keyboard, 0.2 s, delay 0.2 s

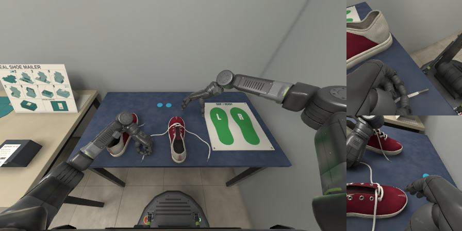R 105 456 424, -14 95 -27, -88 0 47, 96, tips 15 -12 123, 21 104 125, 4 106 125, -13 107 122, -28 101 104. L -152 606 245, -7 90 -44, -99 0 15, 0, tips 18 -39 106, 20 -52 108, 7 -44 71, -10 -40 63, -21 -39 57. Base. Head 0 46. Camera 603, 0 75 66, 100 0 0

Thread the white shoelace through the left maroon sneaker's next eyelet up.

L> r4 middle 0 0 -2 ring 0 0 -1 little 0 0 -1
